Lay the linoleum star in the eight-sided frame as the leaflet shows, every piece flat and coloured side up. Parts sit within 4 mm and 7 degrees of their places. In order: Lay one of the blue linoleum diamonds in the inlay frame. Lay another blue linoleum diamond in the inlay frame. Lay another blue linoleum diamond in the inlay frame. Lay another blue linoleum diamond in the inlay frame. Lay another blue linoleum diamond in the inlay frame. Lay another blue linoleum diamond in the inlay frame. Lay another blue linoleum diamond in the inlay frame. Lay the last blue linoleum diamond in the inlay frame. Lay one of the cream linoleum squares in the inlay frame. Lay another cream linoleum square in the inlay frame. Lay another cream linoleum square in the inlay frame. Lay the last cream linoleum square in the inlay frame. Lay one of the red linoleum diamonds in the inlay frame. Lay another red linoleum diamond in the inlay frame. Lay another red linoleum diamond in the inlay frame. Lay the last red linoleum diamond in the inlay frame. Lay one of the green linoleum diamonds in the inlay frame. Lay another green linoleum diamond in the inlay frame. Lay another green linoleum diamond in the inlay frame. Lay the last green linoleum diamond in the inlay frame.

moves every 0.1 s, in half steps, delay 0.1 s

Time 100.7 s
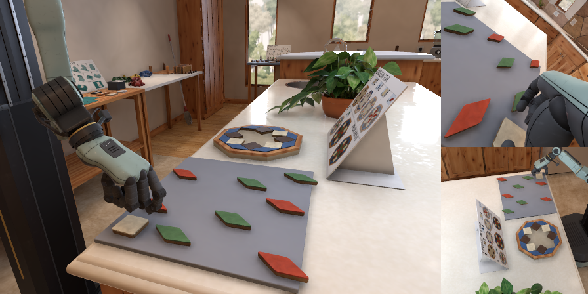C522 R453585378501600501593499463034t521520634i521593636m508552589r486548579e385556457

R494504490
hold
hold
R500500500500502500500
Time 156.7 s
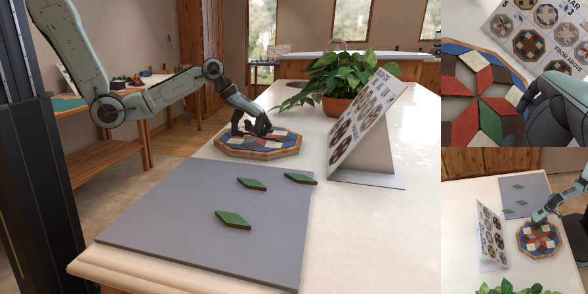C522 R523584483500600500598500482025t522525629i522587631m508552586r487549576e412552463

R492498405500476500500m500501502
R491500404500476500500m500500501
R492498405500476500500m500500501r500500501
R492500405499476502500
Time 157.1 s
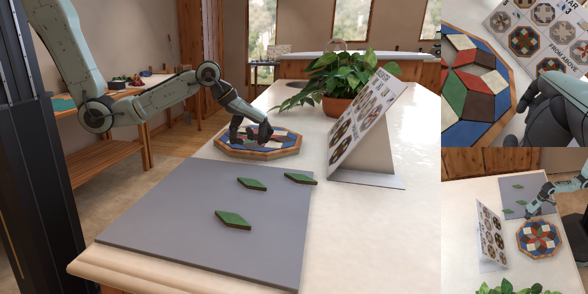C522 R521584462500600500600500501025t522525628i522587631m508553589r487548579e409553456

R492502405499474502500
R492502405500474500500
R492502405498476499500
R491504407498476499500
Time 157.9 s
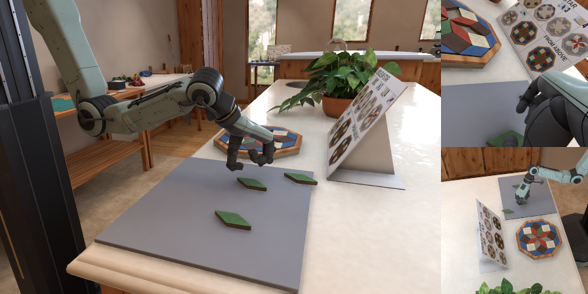C522 R518585421500600500592500540025t522525628i522587631m508552590r487548580e417550440

R499504488
hold
hold
hold
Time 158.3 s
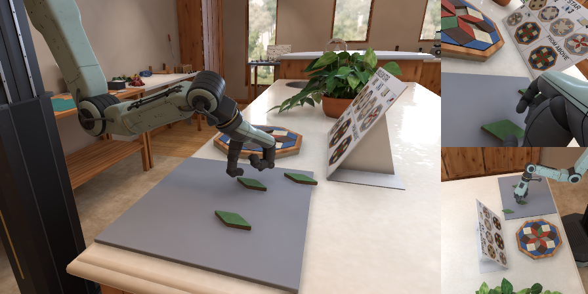C522 R517586419500600500590499544025t522525628i522587631m508552590r487548580e418549439

R501516503497500501500
R501528503
R501530503
R500524500500500500500t500502500i500498499
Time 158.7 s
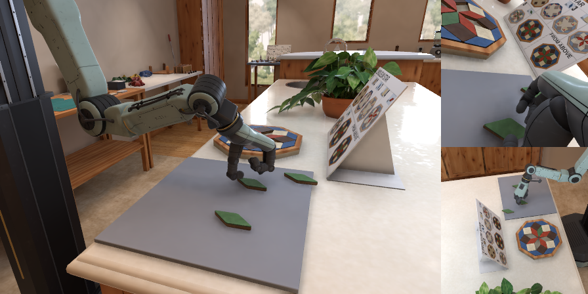C522 R517589419500600499590500544025t522525628i522587631m508552590r487548580e417550440

R500518500t500501500
R500512500t500504500i501496499m500500498r500501498
Rt500501500i500500501m500501500r500501500
Rt500502500i500498500m500500499r500500499
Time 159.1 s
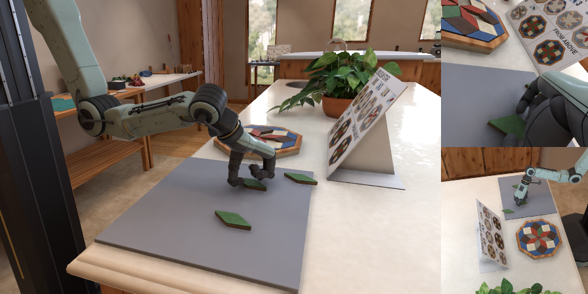C522 R518593419500600499590500544023t522527628i522585630m508552589r487548580e417550440

Rt500499500m500500501r500500501
Rt500503500i501495500
Rt500504500r500500501
Ri501495500
Rt500500499i500499499
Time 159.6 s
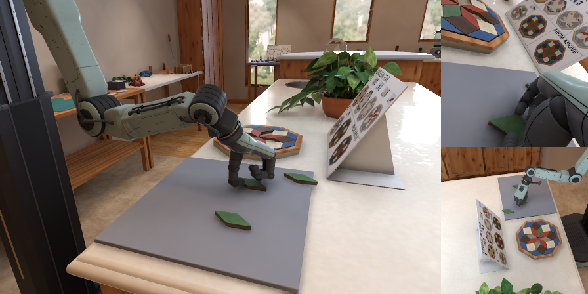C522 R518593420500600499590500544019t522529629i523581631m508553589r487549580e417550440

R500502500t500503498i500497498m500500498r500500498
Rt500505498i500495498m500500496r500500496
hold
R500498500i501494498m500500496r500500496
R500490500m500500496r500500497
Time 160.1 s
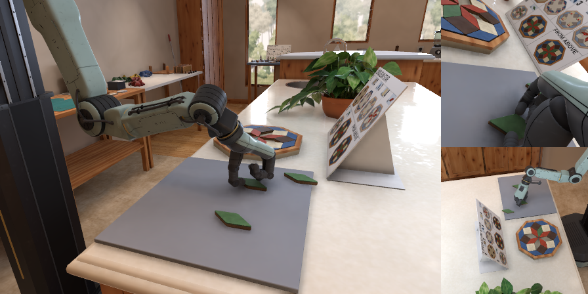C522 R518594420500600499590500544018t522530629i523582630m508553586r487549577e417550440

R503476504m500500496r500500497
R505468516m500500496r500500497
R510466533
R517470552m500500496r500501497
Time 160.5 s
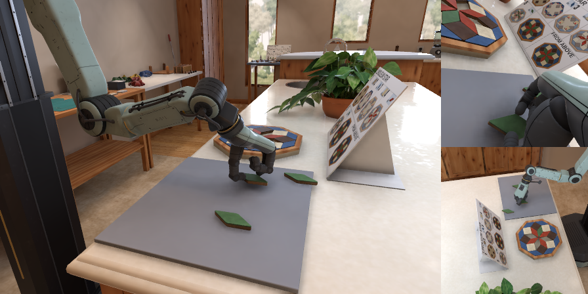C522 R518589421500600499590500544018t522530629i523582630m508553581r487549573e417550440

R523476571
R528486586m500501497r500501497
R529494593
R530496596m500501498r500501498
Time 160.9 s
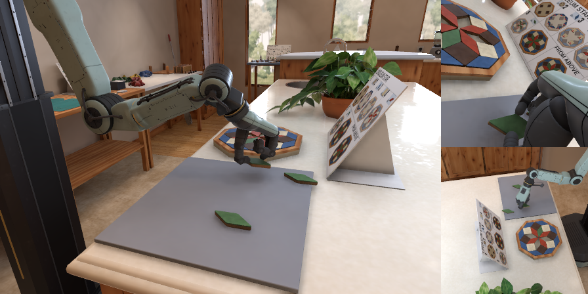C522 R523584436500600499590501544018t522530629i523582630m508553577r487550570e419550445

R530498596
R530498596
R530500596
R530500596
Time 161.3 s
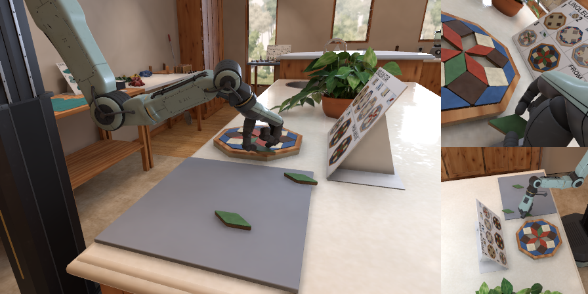C522 R530584460499600499590501544019t522530629i523582630m508554575r487551568e424549453

R529500598
R530500596
R529504593
R526506582
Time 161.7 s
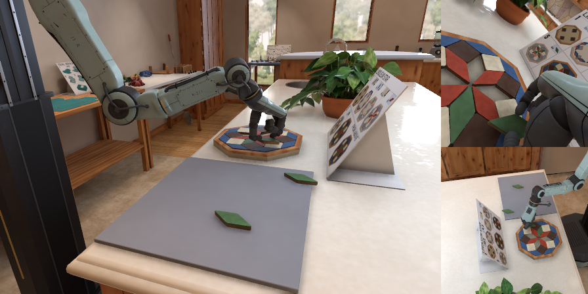C522 R536584479499600499590501544019t522530629i523582630m508554575r487551568e428547458

R520508568
R514508546
R508508527
hold
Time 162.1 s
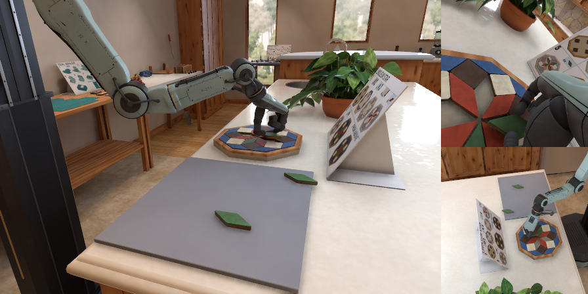C522 R541586495499600499590501544019t522530629i523582630m508554575r487551568e433544464

R502500501
hold
hold
R498506499
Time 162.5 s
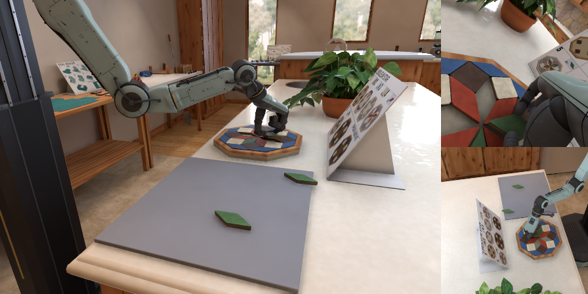C522 R541586496500600499590500544019t522530629i523582630m508554575r487551568e433544464

R496510498503500499500
R496512498
R500512500
R500512500
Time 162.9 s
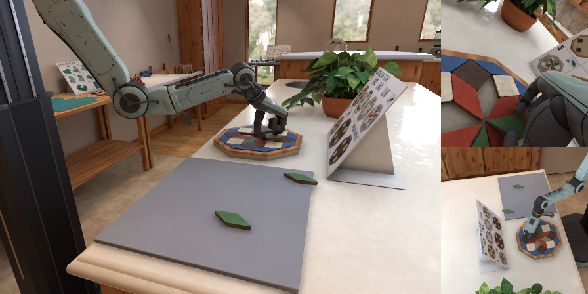C522 R541588496500600500590500544019t522530629i523582630m508554575r487551568e432545464

R500510500t500503499i500496499r500501500
Rt500501500i500498500
Rt500499500i500501500r500499500
Rr500499500
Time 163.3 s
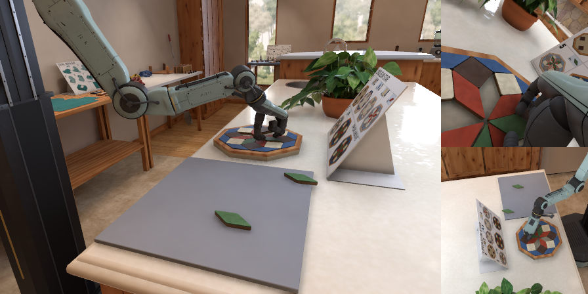C522 R541590496500600500590500544019t522529629i523582631m508554575r487551568e432545464

Rt500498500i500502500
Ri500503500m500499504r500499503
Rt500499500m500499507r500499506
R500492500m500500507r500498508
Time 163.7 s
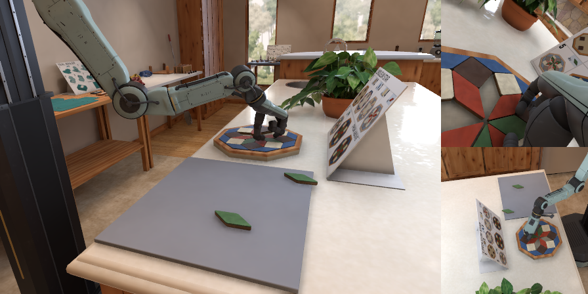C522 R541590496500600500590500544022t522528629i523585631m508553579r487550571e432545464

R500484496t500499500i499501500m500500507r500499507
R502478483t500498500i499502500m500500507r500499506
R505478466m500499506
R508480443500498500500r500500502
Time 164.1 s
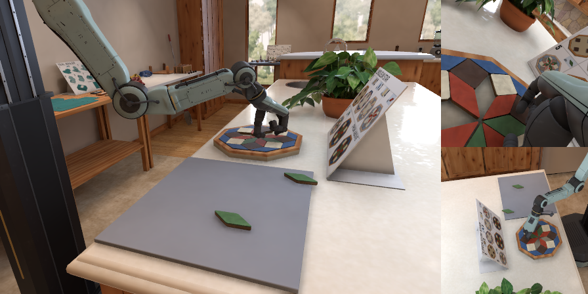C522 R542586492500600501590499544024t522526629i522586631m508553588r487548579e433544462

R510484423
R514490407500496500500
R514494398
R515498397499498502500
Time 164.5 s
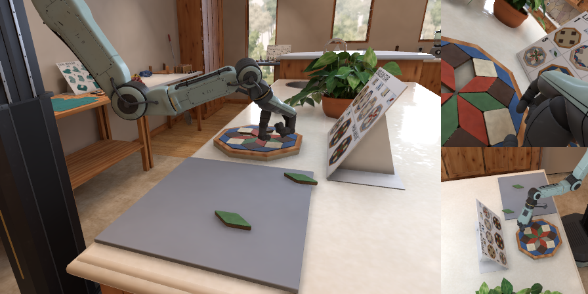C522 R544584475500600501589499546025t522526629i522587631m508552589r487548579e434544457

R515500397499498502500
R515500397500498500500
R513500396498498499500
R513502396498496499500
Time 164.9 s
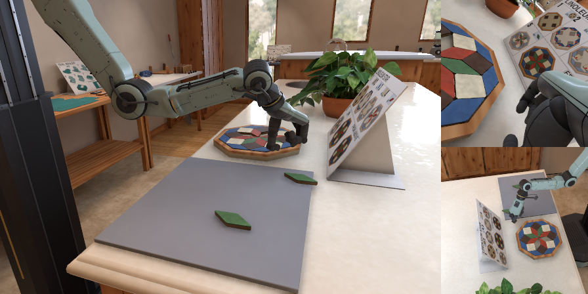C522 R547584452500600501588500547025t522526629i522587631m508552589r487548579e439541448

R514504398
R515506410500498500500
R511508429
R506508451497498501500
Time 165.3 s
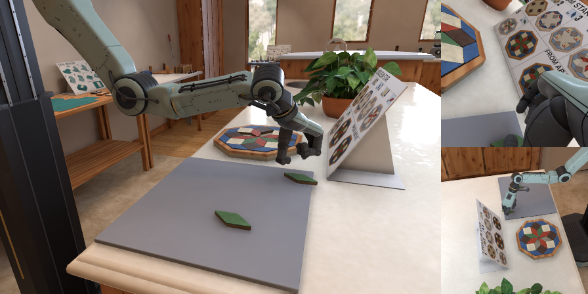C522 R550585431500600501587499549025t522526629i522587631m508552589r487548579e444536438

R503506470
R502504488
hold
R499500502500500500500
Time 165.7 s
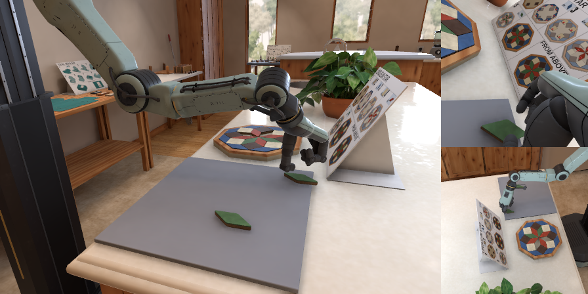C522 R551586425500600500587500550025t522526629i522587631m508552589r487548579e447533434

hold
R500502500
R500514500500502500500
R499526502
R499530502
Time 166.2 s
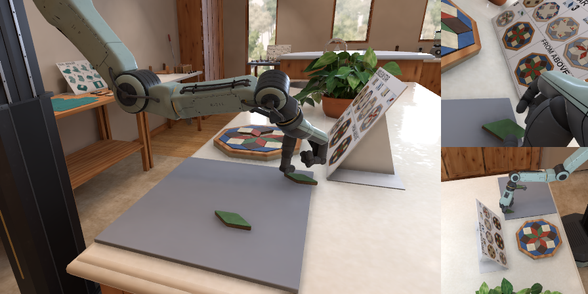C522 R551588425500600500587500550025t522526629i522587631m508552589r487548579e446533434

R500524500501500498500t500502500i500498500
R500518500t500503499i500498499
R500512500t500502500i500498500
R500506500t500501499i500498499
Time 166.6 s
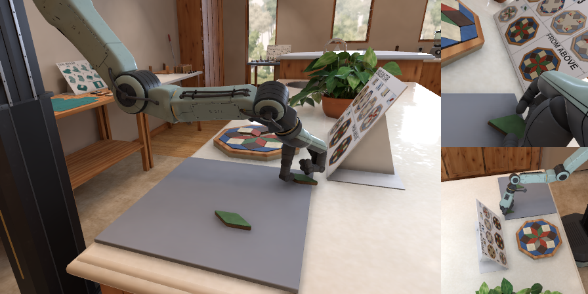C522 R551594426500600501587500550022t522528629i522585630m508552589r487548579e446534434

Rt500503499i500497499m500500498r500501498
Rt501500500i500500501m500500501r500500501
Rt500500501i500499501m500500501r500500501
Rt500503501i500496501
Rt500504500i501495500
Rt500501500i500499500
Rt500502499i500498499m500500499r500500499
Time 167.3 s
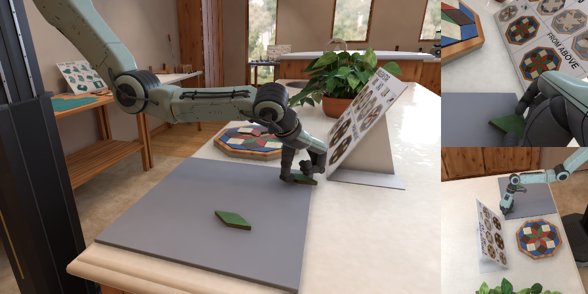C522 R551594426500600500587499550018t522530629i523582631m508552590r487548580e446534434

Rt500504498i500496498m500500497r500500497
R500498500i501496498m500499496r500500496
R499488502i501496498m500500496
R500476504t500505499i501495498m500500496r500500496
R496468516500502500500m500500496
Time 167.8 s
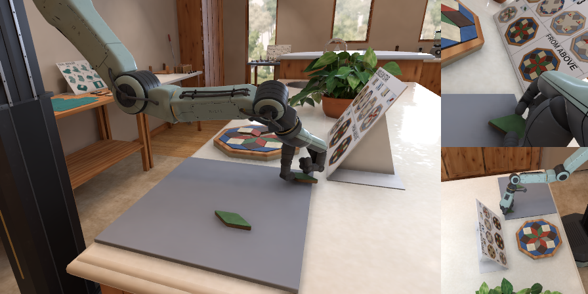C522 R551591426500600500587499549018t522530629i523582631m508552585r487548575e446534435

R490466531t501506498i501494498m500500496r500500497
R480472553t501507498m500500496r500501497
R476478573
R471486587500502500500m500500497r500501497
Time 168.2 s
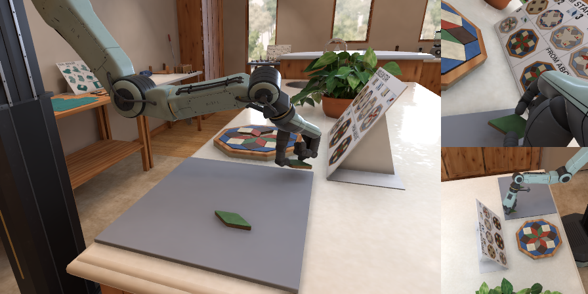C522 R548585435501600500587499549018t522530629i523582631m508552580r487549572e442537438

R469492595
R467498598501502503500m500501497r500501497
R468500596
R468500596500502500500
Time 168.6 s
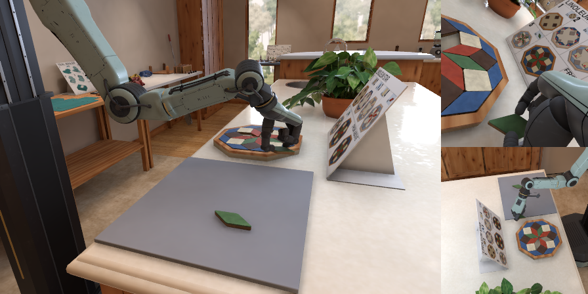C522 R541584456500600500588500547018t523530629i523582631m508553577r487550569e434544448

R468500596m500501499r500501499
R468500596
R468500596502502501500
R468500596
